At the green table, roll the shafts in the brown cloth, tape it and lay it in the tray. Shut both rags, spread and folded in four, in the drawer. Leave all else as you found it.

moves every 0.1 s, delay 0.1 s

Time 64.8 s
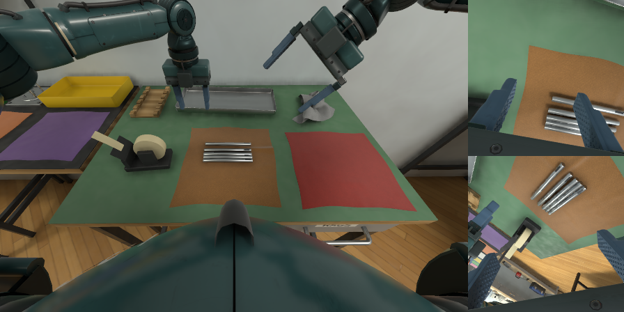C550 R522548340429570501551553432110e611510284 L470580363500600500600500499065e418524310 E500550

R449470521474529528500e486498513
R453470527470531528500e485499514
R459471532466532529500e485501515
R465474537463534529500e484502515
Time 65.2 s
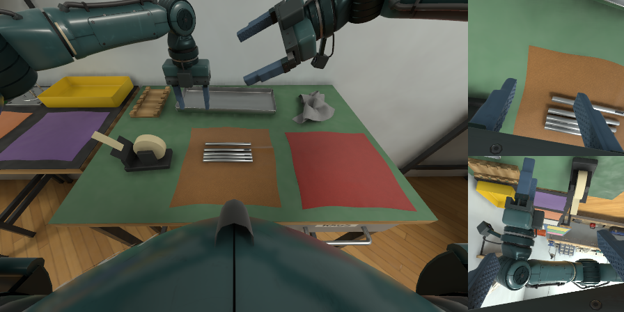C550 R501535351409539515495525403110e604509291 L470580363500600500600500499065e418524310 E500550

R471478541460534530500e483502515
R477483542458534530500
R483491542456534530500
R489500541455534530500
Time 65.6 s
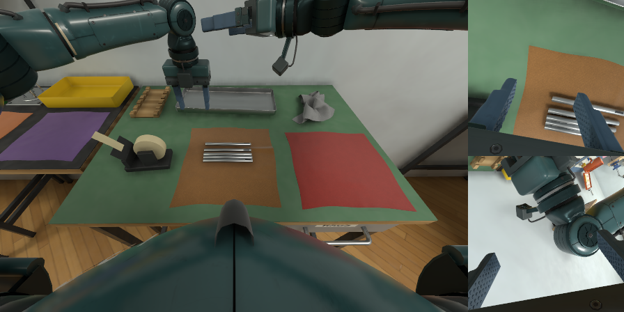C550 R491528369412517545453455424110e596510297 L470580363500600500600500499065e418524310 E500550

R494511538455534529500
R499515531458534526500
R503511520465532521500e482498508
R506504509472530514500e485494504
